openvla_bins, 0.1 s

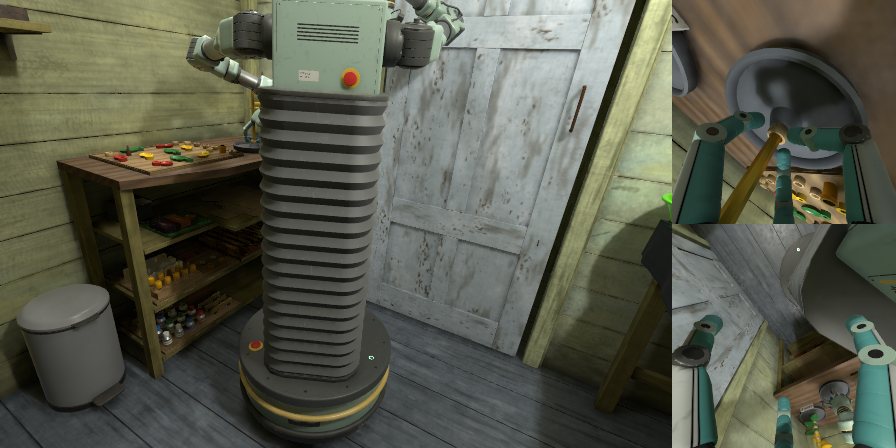R 139 -520 1115, -6 92 39, -100 -9 5, 142, tips 0 -82 147, 71 41 147, -71 41 147. L -352 -365 1517, -42 69 59, 69 67 -30, 36, tips 0 12 133, 29 -17 147, -29 -17 147. Base. Camera 1117, 6 -92 -39

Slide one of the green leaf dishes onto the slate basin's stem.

128 128 128 128 128 128 255 128 128 128 128 128 128 128 128 128 134 126 122 128 128 128 66 128 128 128 128 128 128 128 128 128 128 128 128
